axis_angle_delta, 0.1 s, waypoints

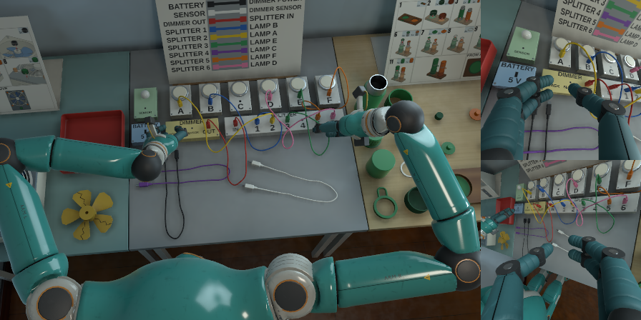R 438 -362 284, 34 47 -81, 17 -88 -45, 21, tips 0 -20 146, 12 19 147, -12 18 146. L 542 26 124, 70 -16 -69, 2 -97 23, 21, tips 0 20 146, 12 -18 147, -12 -19 147. Base. Camera -19 -120 1270, 37 -3 -93, -8 -100 0

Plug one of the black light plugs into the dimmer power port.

right position: 0.0 0.0 0.0; gripper: 2.1; thumb: 0.0 0.0 0.0; index: 0.0 0.0 0.0; middle: 0.0 0.0 0.0
left position: -4.0 -0.9 -6.4; rotation: 0.86 -0.35 -0.38 38.0; gripper: 2.1; index: 0.0 0.0 0.0; middle: 0.0 0.0 0.0
base: 0.0 0.1 0.0
